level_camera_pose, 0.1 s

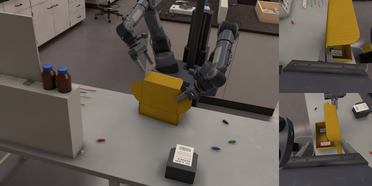R 74 622 1274, 57 78 -27, -43 0 -90, 99. L 235 717 1122, -64 71 30, 43 1 90, 2. Base. Camera 893, 3 53 85, 100 -5 0
R519656568557578473457500410099 L559679531436571530543501590002 B500500500

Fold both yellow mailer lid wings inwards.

R504659564544587479457500410060 L559680530437571530544500590030
